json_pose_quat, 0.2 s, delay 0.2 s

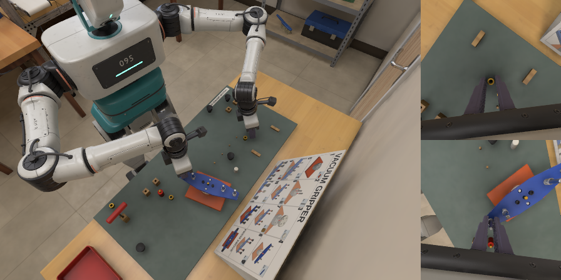R 457 -55 96, 0 0 -100, 94 -34 0, 12. L 480 281 27, 12 17 -98, 82 -58 0, 22. Base. Camera 774 -196 863, -39 33 -86, 67 74 -2
{"right": {"position": [0.457, -0.055, 0.096], "rotation": [0.000, 0.819, 0.574, 0.001], "gripper": 0.012}, "left": {"position": [0.480, 0.281, 0.027], "rotation": [0.049, -0.883, -0.458, -0.094], "gripper": 0.022}, "base": [0.000, 0.000, 0.000]}

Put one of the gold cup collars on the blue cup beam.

{"right": {"position": [0.457, -0.055, 0.097], "rotation": [-0.001, 0.819, 0.574, 0.001], "gripper": 0.026}, "left": {"position": [0.480, 0.281, 0.029], "gripper": 0.000}}
